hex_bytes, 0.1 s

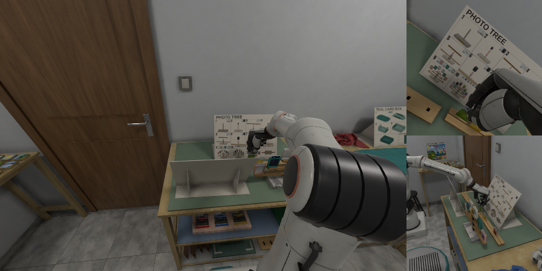R 289 508 622, -1 100 0, -7 0 100, 0, tips 21 57 176, 33 75 178, 9 75 178, -14 58 84, -31 58 76. Base. Camera 635, 0 53 85, 100 0 0

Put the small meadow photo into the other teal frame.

7617C97187F8827800FFF800800800800800800800800800800800800800800800800800800
